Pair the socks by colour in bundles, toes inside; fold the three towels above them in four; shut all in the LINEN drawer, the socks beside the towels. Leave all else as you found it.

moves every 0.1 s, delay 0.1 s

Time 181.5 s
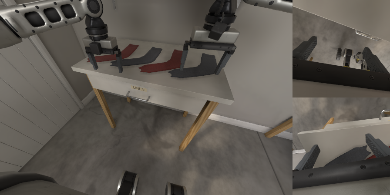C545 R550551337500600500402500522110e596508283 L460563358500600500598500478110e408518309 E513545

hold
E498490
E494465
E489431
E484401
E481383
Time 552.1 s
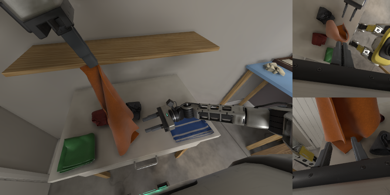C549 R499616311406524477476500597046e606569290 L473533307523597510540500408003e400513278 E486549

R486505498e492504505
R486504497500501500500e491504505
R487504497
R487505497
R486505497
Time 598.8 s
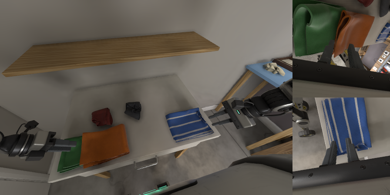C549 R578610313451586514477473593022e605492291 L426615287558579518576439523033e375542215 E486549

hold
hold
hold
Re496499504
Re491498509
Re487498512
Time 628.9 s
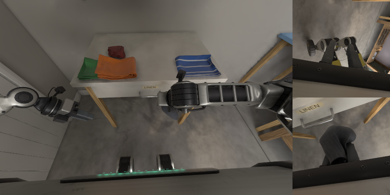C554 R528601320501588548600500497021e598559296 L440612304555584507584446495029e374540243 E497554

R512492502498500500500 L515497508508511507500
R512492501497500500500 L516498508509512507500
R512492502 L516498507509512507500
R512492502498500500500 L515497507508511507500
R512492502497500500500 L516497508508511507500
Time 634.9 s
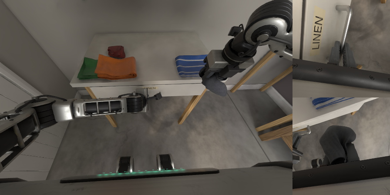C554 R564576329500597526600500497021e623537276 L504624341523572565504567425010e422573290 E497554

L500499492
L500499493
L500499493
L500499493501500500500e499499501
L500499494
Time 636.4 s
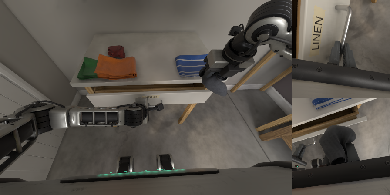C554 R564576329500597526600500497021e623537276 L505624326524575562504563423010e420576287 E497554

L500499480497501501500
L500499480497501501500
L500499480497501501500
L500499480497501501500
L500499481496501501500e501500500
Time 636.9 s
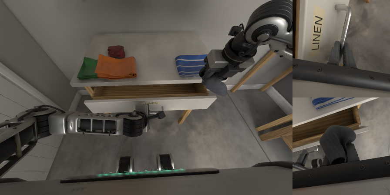C554 R564576329500597526600500497021e623537276 L505624316524577559504560420010e420578284 E497554

L500499481495501501500
L500499482494501501500
L500499481494501501500
L500499481494501501500
L500499481494501501500
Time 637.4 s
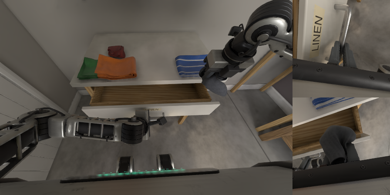C554 R564576329500597526600500497021e623537276 L506624306524582552504553415010e420579283 E497554

L500499482494501501500
L500499482494501501500
L500500481494501501500
L500500481494501501500
L500500481494501501500
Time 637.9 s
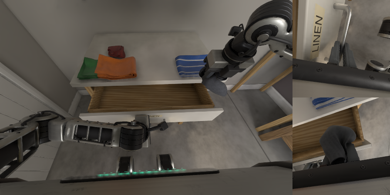C554 R564576329500597526600500497021e623537276 L506624297524586544504544410010e421581281 E497554

L500500483494501501500
L499500488
hold
hold
hold
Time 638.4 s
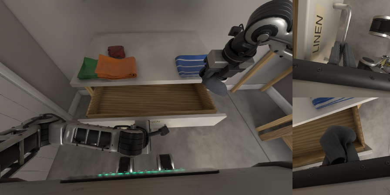C554 R564576329500597526600500497021e623537276 L506624291525589538504538408010e422583280 E497554

L499500497498501501500
L499500494
L499500492497501501500
L499500491
L499500492497501502500
L499500492497501502500
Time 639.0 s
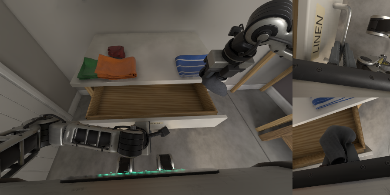C554 R564576329500597526600500497021e623537276 L506624289525590536504536407010e422583280 E497554

L499500492497501501500
L499500491497501501500
L499500491497501501500
L499500491497501502500e502499503
L499500492497501502500
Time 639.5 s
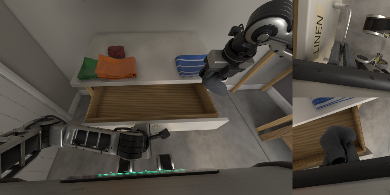C554 R564576329500597526600500497021e623537276 L507624286525591532504532405010e422584279 E497554

L499500492497501502500
L499500491497501501500
L499500491497501501500
L499500492497501501500
L499500492497501502500
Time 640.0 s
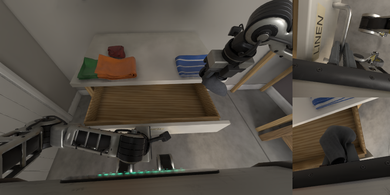C554 R564576329500597526600500497021e623537276 L507624282524593529504529404010e423584279 E497554

L499500492497501502500
L499500491497501501500
L499500491497501501500
L499500491497501501500
L499500491497501501500
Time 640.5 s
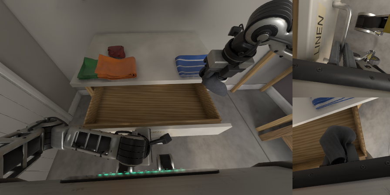C554 R564576329500597526600500497021e623537276 L507624279524594525505525403010e424585278 E497554

L499500491497501501500
L498500491497501502500
L498500492497501502500
L498500492497501501500
L498500492497501501500
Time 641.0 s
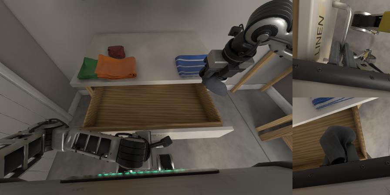C554 R564576329500597526600500497021e623537276 L507624276524595522505521402010e424586277 E497554

L498500491497501502500
L498500491497501502500
L498500491497501501500
L498500493
L498500496498501502500
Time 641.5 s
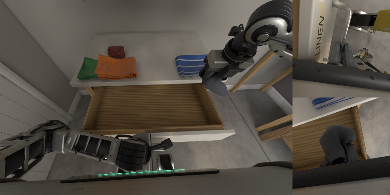C554 R564576329500597526600500497021e623537276 L507624272524595519505518402010e425587276 E497554

hold
L498500498
L500500500500500500500
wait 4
L500500500500500500511
hold
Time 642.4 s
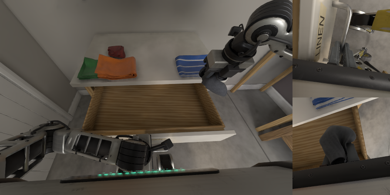C554 R564576329500597526600500497021e623537276 L507624272523596518505517402010e425587276 E497554

hold
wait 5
R499502500 L499493498498501504500
R499505499 L499487497497501506500
R498506499 L501485497498500506500
R498505499501499500500 L501485497498500506500
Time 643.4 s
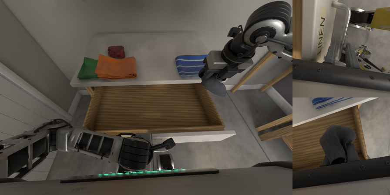C554 R563577329501597526600500497021e623538276 L507622271519597515503515401021e428587278 E497554

R498505499 L501485498498500506500e519494513
R498506499 L501485498497499506500e519489518
R498509499501499500500 L501484499496498505500e516487519
R498512499503499500500 L501483500494497504500e513486518
R498512499503499500500 L501482500493497503500e511485516
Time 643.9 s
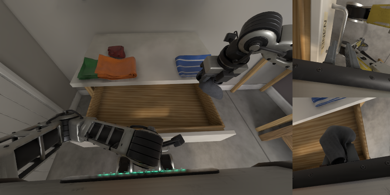C554 R562580328500596528600500499021e623539276 L507613270508599510503510401021e438583285 E497554

R498512499503499500500 L501482500493497503500e510485516
R499512499503499500500 L501482500494497503500e510484515
R499513499503499500500 L501482500494497503500e509483514
R498512499503498500500 L501482500493497503500e508481514
R498512498502498500500 L501483500494498503500e507482513
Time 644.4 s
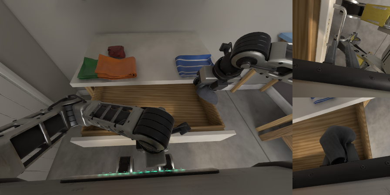C554 R561587328500594533600500501021e624541273 L508603270502600498509498400021e444575294 E497554

R499507499 L501490500496499502500e504489508
R499502500501500500500
L500500500
hold
R500500500 L499500502501499500529
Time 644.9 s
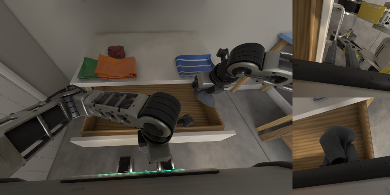C554 R561591327499593536600500502021e624542273 L508598270499600492511492401021e446570298 E497554

R500505501501500500500 L496496514501493500500e490486508
R499510502503500500500 L493492527501487500500e481472515
R499512502503499500500 L491491532502485501500e478466516
R499512502503499500500 L491491532502485501500e479466513
R500512502504500500500 L491490532502485500500e480466510
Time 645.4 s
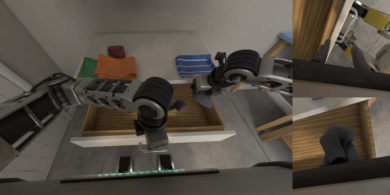C554 R560594328499592539600500503021e624543272 L506595280500600494527495404050e439560303 E497554

R499512502504500501500 L491490533501485500500e481467507
R499512502503499500500 L491490533501484500500e483471504
R499512503503499500500 L491491532502484500500e486481501
R499512503504500500500 L491491532502485501500e489488500
R499512502504500500500 L492490533502485501500
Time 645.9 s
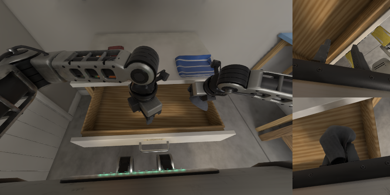C554 R560601329498589545600500504021e624546271 L501590298500600497554497416050e429544306 E497554

R499512502503499500500 L492490533502485500500
R499512502503499500500 L491491532502485500500
R498510504503500501500 L492494529504486500500
R499509507 L494497527505488499500
R499509508501500500500 L495498526506489498500
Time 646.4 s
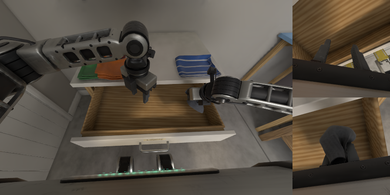C554 R559608331498586550600500504021e623549270 L496586315500600502576501435050e425540306 E497554

R499509508502500500500 L495498526506488498500
R499508507502500500500 L495498526506488498500
R499508508 L495498526506489498500
R499509508501500500500 L495498526505489498500
R499509508502499500500 L495498526505488498500
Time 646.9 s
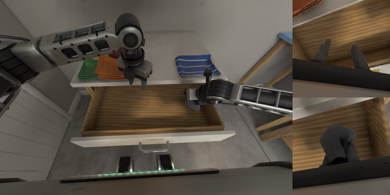C554 R559613336498585552600500504021e622552272 L493584330502599513588504453050e423540305 E497554

R499508508502500500500 L495498525506488498500
R499508507502500500500 L494498525506489498500
R499509507 L494498526506489498500
R499509508501500500500 L495498526506488498500e501496501
R499508508502500500500 L495498526505488498500
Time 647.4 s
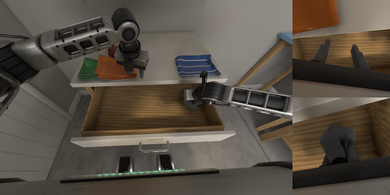C554 R558618340498584555600500504021e620555274 L490583344502597523597504475050e423539305 E497554

R499509507 L494498526505489498500
R499509507502500500500 L494497526506489498500
R499508508 L494497526506489498500e505504501
R499508508501500500500 L494498525506488498500
R499508508502500500500 L494499523505489499500
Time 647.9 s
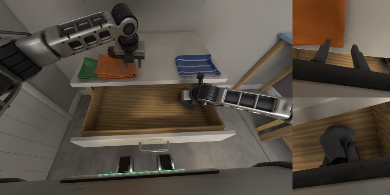C554 R558622344498582557600500504021e617558275 L487582359499594533600502497050e425539306 E497554

L497499515503494499500
R499502501 L499499505
L500500500501500500500
R500500500
hold
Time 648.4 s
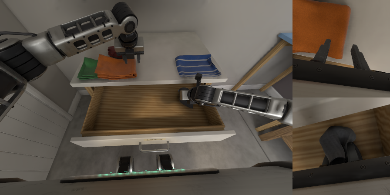C554 R557625346498581559600500504021e616559276 L486581365497593538600500508050e427539306 E497554

R501500500500500500540
R500500500500500500540
R500500500500500500540
R500500500500500500524
hold
